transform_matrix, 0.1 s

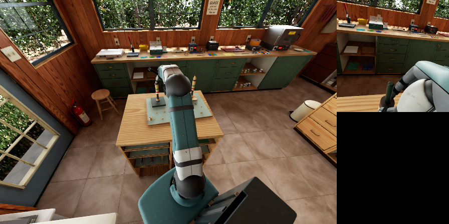R 754 -263 230, 44 28 -85, 53 -85 0, 11, tips 17 27 124, 15 62 125, 7 45 63. Base. Camera 7 128 723, 58 -39 -71, -56 -83 0
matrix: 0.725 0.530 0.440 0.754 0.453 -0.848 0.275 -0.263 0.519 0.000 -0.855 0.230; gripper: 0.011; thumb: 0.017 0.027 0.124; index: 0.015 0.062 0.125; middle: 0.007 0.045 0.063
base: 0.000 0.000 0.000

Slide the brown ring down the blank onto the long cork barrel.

matrix: 0.728 0.529 0.437 0.754 0.452 -0.849 0.275 -0.264 0.516 -0.002 -0.856 0.224; gripper: 0.000; thumb: 0.017 0.048 0.118; index: 0.018 0.043 0.118; middle: 0.007 0.045 0.064
